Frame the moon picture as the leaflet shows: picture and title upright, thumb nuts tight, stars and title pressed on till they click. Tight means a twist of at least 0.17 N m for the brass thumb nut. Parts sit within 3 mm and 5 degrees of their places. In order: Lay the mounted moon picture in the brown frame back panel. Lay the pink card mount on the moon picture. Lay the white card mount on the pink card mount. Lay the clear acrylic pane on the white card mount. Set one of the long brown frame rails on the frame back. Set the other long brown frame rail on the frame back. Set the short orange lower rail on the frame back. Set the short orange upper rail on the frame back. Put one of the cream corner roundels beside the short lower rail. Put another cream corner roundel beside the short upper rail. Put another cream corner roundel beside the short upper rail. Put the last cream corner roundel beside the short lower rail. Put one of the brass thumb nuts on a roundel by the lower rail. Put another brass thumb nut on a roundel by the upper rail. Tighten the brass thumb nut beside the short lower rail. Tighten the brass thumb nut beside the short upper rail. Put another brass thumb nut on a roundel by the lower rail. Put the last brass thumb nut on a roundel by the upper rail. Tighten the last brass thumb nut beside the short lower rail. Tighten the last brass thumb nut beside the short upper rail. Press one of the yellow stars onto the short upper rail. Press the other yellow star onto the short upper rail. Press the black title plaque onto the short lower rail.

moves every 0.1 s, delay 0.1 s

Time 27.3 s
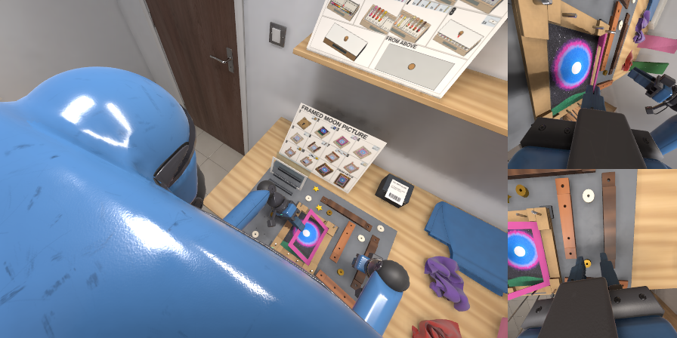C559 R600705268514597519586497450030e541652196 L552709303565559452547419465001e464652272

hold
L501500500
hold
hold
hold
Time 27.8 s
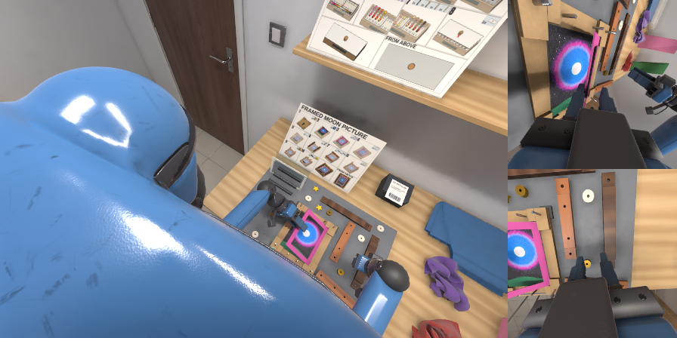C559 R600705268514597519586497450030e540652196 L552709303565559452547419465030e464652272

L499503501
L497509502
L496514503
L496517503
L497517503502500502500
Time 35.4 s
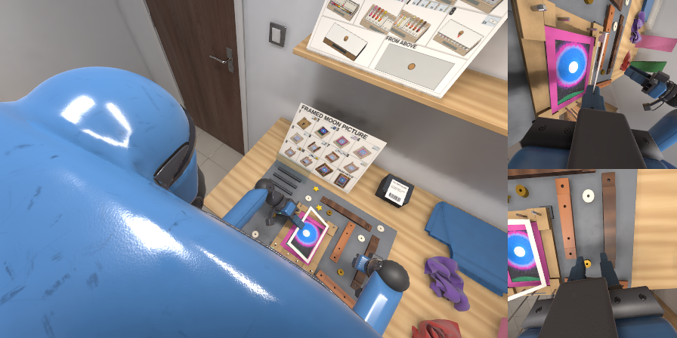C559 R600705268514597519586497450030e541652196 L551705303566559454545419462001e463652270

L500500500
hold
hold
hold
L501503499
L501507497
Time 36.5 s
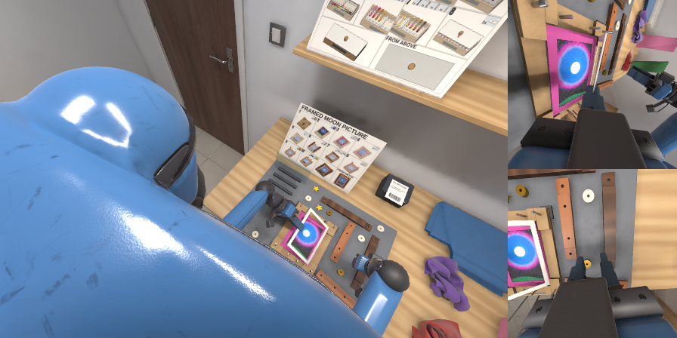C559 R600705268514597519586497450030e541652196 L551707302566559454545419462001e463652270

L501503499497500503500
L502502500
L502501501
hold
L501500500500500500500
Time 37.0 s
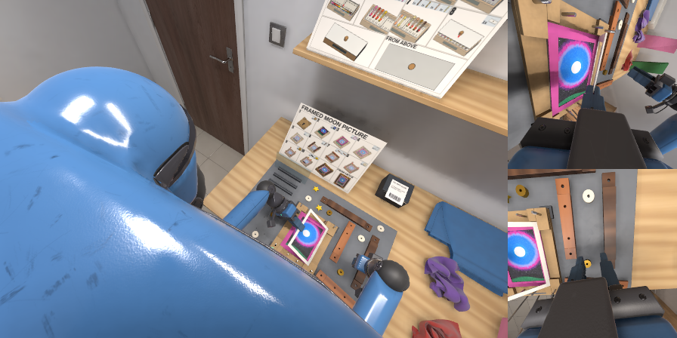C559 R600705268514597519586497450030e541652196 L552708302565559452547419465001e464652272

hold
hold
L500501500500500500529
hold
hold
hold
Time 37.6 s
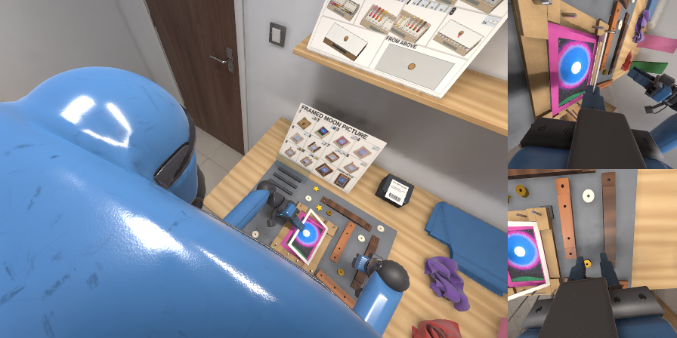C559 R600705268514597519586497450030e541652196 L552708302565558451547419465006e464652272

hold
hold
L499502501
L498508502
L497514503
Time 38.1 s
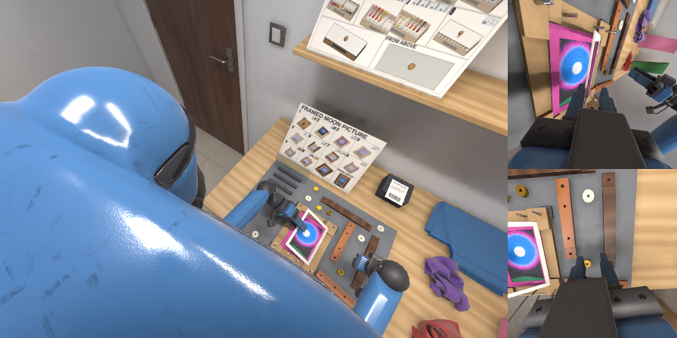C559 R600705268514597519586497450030e541652196 L551709303565559451547419465030e464652272

L496517503
L496517503502500502500
L497517502505500506500
L498515501508500510500
L498511501511500514500
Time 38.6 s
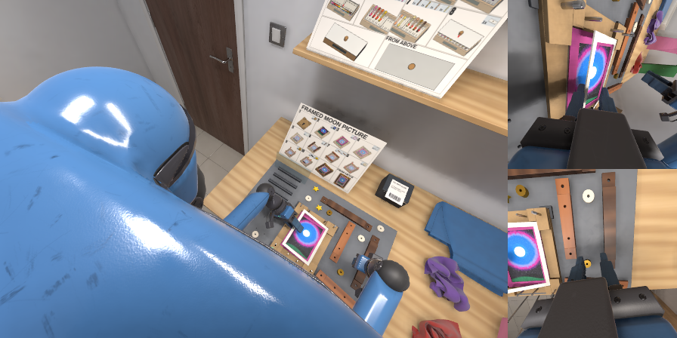C559 R600705268514597519586497450030e541652196 L550719304561565454551424461030e465653274

L498508502512500516500
L497506502512500517500
L496503503511500515500
L495502504508500510500
L492502506505500506500
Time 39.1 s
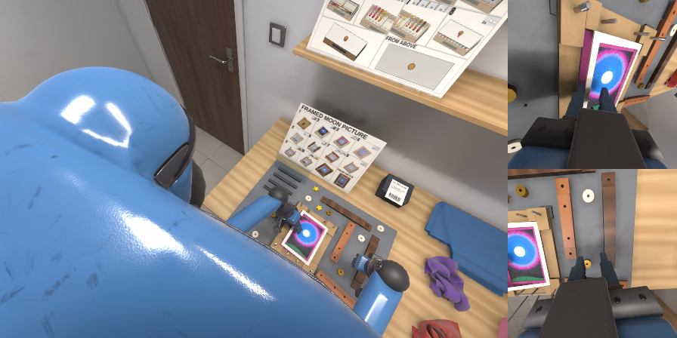C559 R600705268514597519586497450030e541652196 L548722305540587471569451447030e464652274

L490501507503500504500
L491495506
L493487505
L495478509502503500500
L497471518505509500500
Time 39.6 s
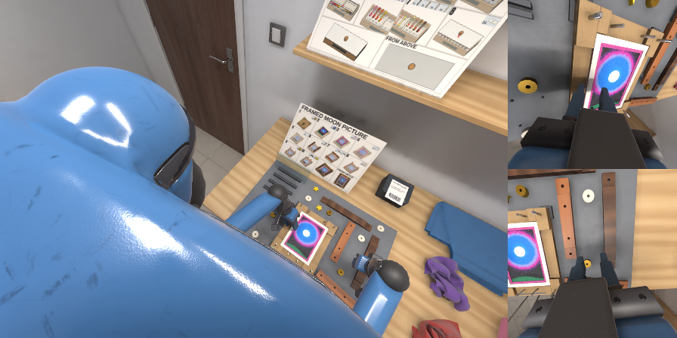C559 R600705268514597519586497450030e541652196 L544719309535590474571456445030e463652273

L500468528508516500500
L503470536510521501500
L504474540511524501500
L504480542512525501500
L504485542512526501500
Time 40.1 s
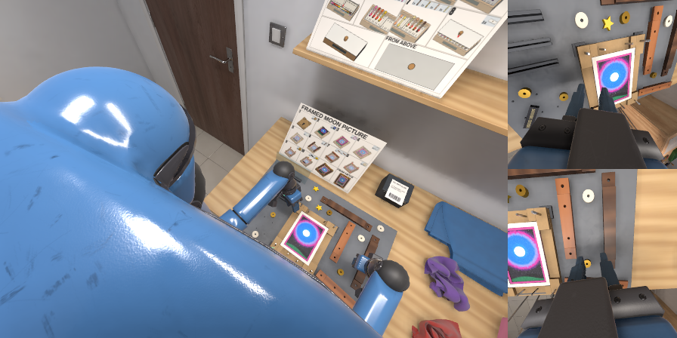C559 R600705268514597519586497450030e541652196 L544703327527594479547469417030e471653280

L503488541511526502500
L503489541510526503500
L504490541510526503500
L504490541510527503500
L503490542509527503500
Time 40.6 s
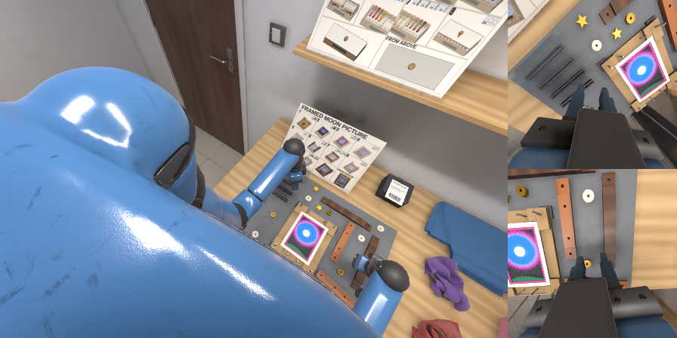C559 R600705268514597519586497450030e541652196 L546697349515598488501488401030e484650295

L503490542508527504500
L504489541507527504500
L504491540507526504500
L503495539507525505500
L502503530505520504500
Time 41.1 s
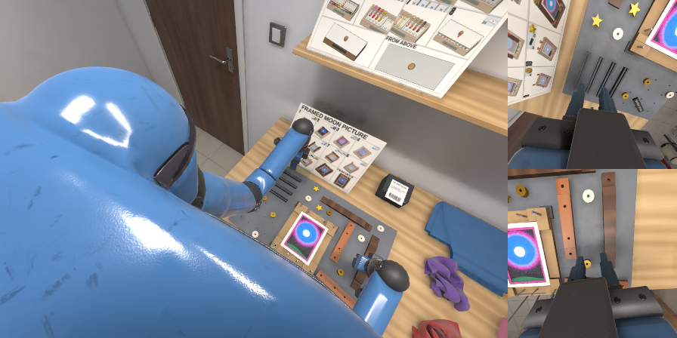C559 R600705268514597519586497450030e541652196 L548692372503600497452499412030e495644311

L501513516503511502500
L500518505
L500516500
L500511499
hold
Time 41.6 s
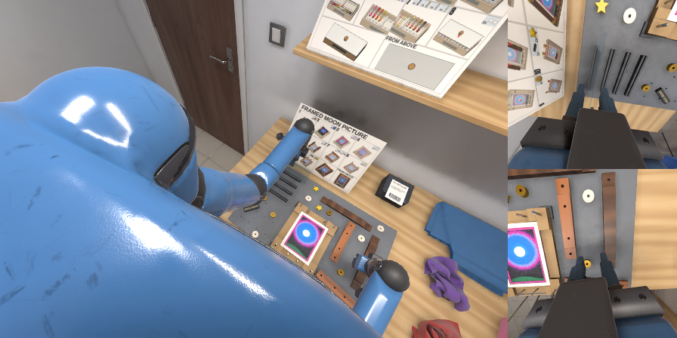C559 R600705268514597519586497450030e541652196 L548699379500600500440500420030e499640316

L500501500500500500500
hold
hold
L500499500500500500470
hold
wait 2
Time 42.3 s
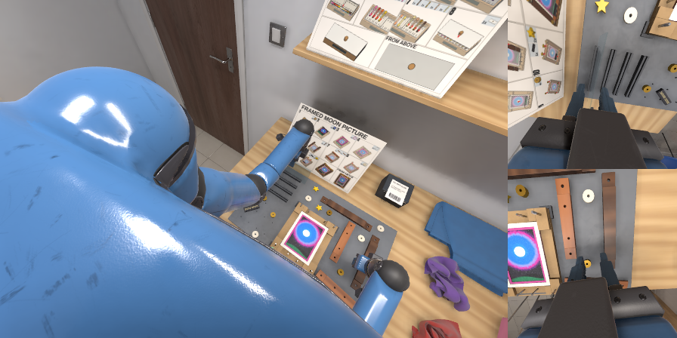C559 R600705268514597519586497450030e541652196 L548700379500600500440500420030e499640316

hold
hold
hold
hold
L500495500
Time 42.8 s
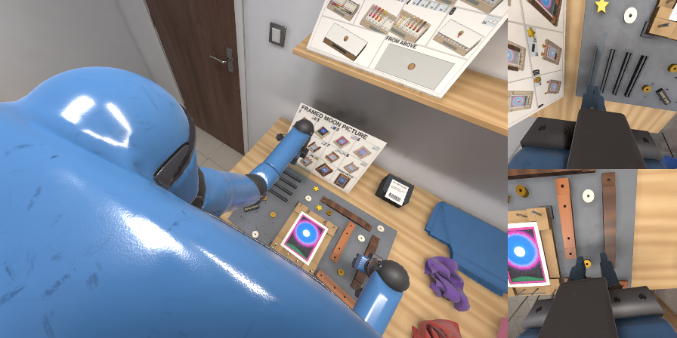C559 R600705268514597519586497450030e541652196 L548700379500600500440500420001e499640316

L500487500
L501478497499498499500
L502471492498496498500
L503472484495491497500
L504481474491484495500
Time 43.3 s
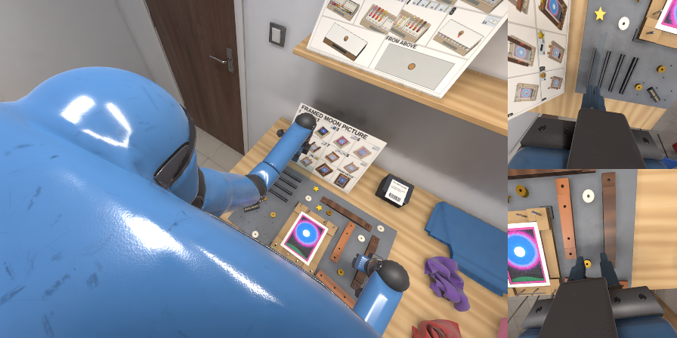C559 R600705268514597519586497450030e541652196 L549689376502600498444499417001e499641315

L506488468489481493500
L506491466489480493500
L506492466488480494500
L505493466487480494500
L504495465487480494500
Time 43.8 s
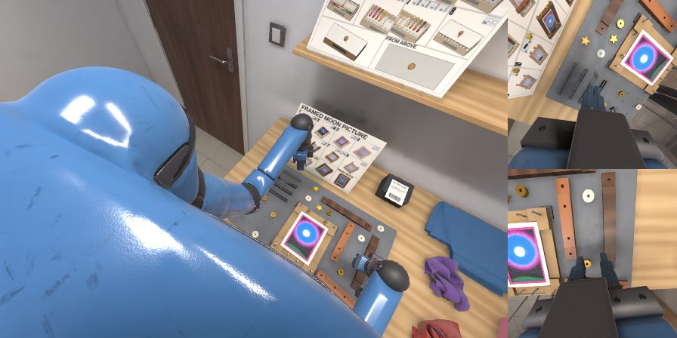C559 R600705268514597519586497450030e541652196 L552683359517597481476486404001e494644309

L504497465487480494500
L504499465486481495500
L502501465486481495500
L501503464485481496500
L500506464484482496500
